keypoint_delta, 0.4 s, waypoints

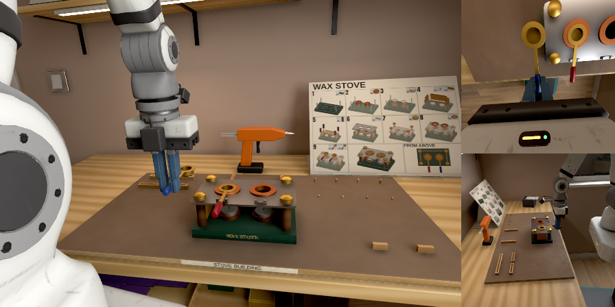R -120 193 452, 0 100 4, 98 1 -19, 10. Base. Camera 329, -2 30 95, 100 6 0

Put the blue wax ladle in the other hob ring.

R616503480511500490491499494 B500500500
